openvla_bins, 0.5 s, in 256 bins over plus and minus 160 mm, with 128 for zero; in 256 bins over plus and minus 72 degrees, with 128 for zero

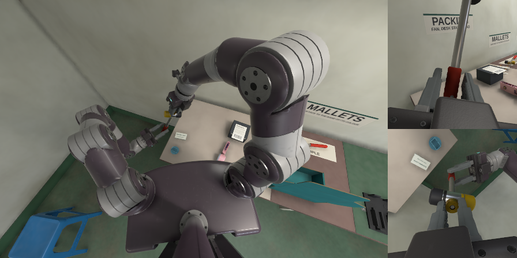R -86 -81 613, -38 39 84, -77 37 -52, 20. L -163 -7 768, 82 -55 13, 57 82 -11, 35. Base. Camera 907, 0 -47 -88

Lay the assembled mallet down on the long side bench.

128 128 128 143 113 96 1 128 128 128 123 133 138 93 128 128 128
